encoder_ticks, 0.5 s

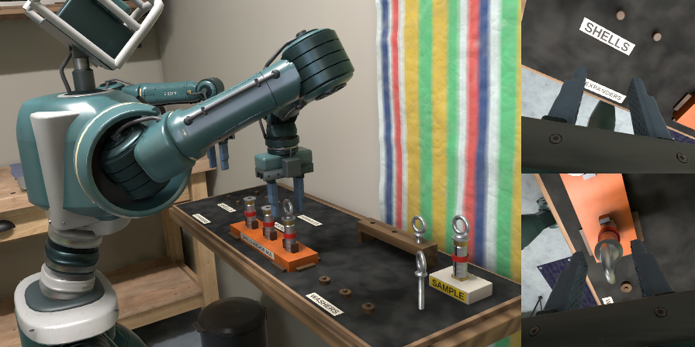R joints 121 35 -119 120 -72 70 170, 373 -120 130, 0 0 -100, 100 -8 0, 45. L joints 105 67 -100 115 -83 91 -118, 405 297 144, 1 0 -100, 25 -97 1, 42. Torso joints 383. Base. Camera -151 -1025 484, 44 86 -25, 88 -48 -8
3423,2442,698,3409,1227,2839,3985,45,3245,2806,914,3352,1106,3085,706,42,383,0,0,2048

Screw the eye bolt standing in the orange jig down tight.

3406,2449,716,3409,1217,2856,3823,45,3245,2806,914,3352,1106,3084,705,42,383,0,0,2048
